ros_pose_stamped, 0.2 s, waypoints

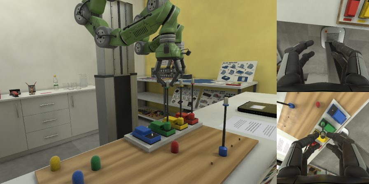R 373 -141 986, 0 0 -100, -84 -54 0, 17, tips 18 -17 147, 18 17 147, -18 17 146, -18 -17 146. L 221 180 993, 0 0 -100, -4 -100 0, 49, tips 18 33 147, 18 -32 147, -18 -32 147, -18 32 147. Base. Camera 727 -676 1057, -68 71 -17, 72 69 -3
right_pose: {position: {x: 0.3730, y: -0.1412, z: 0.9856}, orientation: {x: -0.877, y: 0.481, z: -0.002, w: 0.000}}
right_gripper: {position: 0.0175}
right_thumb: {thumb_x: 0.0182, thumb_y: -0.0166, thumb_z: 0.1471}
right_index: {index_x: 0.0184, index_y: 0.0169, index_z: 0.1465}
right_middle: {middle_x: -0.0184, middle_y: 0.0166, middle_z: 0.1462}
right_ring: {ring_x: -0.0184, ring_y: -0.0167, ring_z: 0.1464}
left_pose: {position: {x: 0.2206, y: 0.1798, z: 0.9935}, orientation: {x: -1.000, y: 0.018, z: -0.001, w: 0.002}}
left_gripper: {position: 0.0493}
left_thumb: {thumb_x: 0.0184, thumb_y: 0.0328, thumb_z: 0.1465}
left_index: {index_x: 0.0184, index_y: -0.0325, index_z: 0.1466}
left_middle: {middle_x: -0.0184, middle_y: -0.0325, middle_z: 0.1466}
left_ring: {ring_x: -0.0184, ring_y: 0.0325, ring_z: 0.1466}
base: {forward: 0.0000, left: 0.0000, turn_left: 0.000}

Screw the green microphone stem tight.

right_pose: {position: {x: 0.3667, y: -0.1488, z: 0.9855}, orientation: {x: -0.972, y: 0.233, z: -0.002, w: 0.001}}
right_gripper: {position: 0.0173}
right_index: {index_x: 0.0184, index_y: 0.0173, index_z: 0.1467}
right_middle: {middle_x: -0.0184, middle_y: 0.0160, middle_z: 0.1462}
right_ring: {ring_x: -0.0184, ring_y: -0.0164, ring_z: 0.1463}
left_pose: {position: {x: 0.2206, y: 0.1797, z: 0.9934}, orientation: {x: -1.000, y: 0.019, z: -0.001, w: 0.001}}
left_gripper: {position: 0.0496}
left_thumb: {thumb_x: 0.0184, thumb_y: 0.0332, thumb_z: 0.1470}
left_index: {index_x: 0.0184, index_y: -0.0324, index_z: 0.1469}
left_middle: {middle_x: -0.0184, middle_y: -0.0324, middle_z: 0.1469}
left_ring: {ring_x: -0.0184, ring_y: 0.0324, ring_z: 0.1469}
base: {forward: 0.0001, left: 0.0001, turn_left: 0.000}
